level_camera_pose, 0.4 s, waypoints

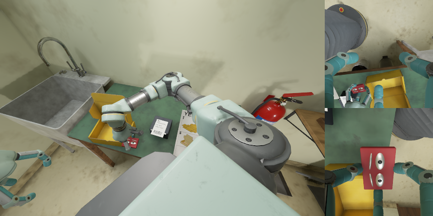R -184 579 268, 0 100 -1, -62 -1 -78, 55, tips 0 -38 146, 32 17 146, -28 14 145. L -386 388 62, 0 100 0, -99 0 -12, 80, tips 0 48 147, 41 -24 146, -41 -24 147. Base. Head -42 49. Camera 691, 0 75 66, 100 0 0
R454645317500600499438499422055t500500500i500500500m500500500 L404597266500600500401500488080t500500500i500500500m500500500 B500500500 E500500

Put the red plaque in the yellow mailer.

R441645321500600500438500422040t500517495i484483493m507493498
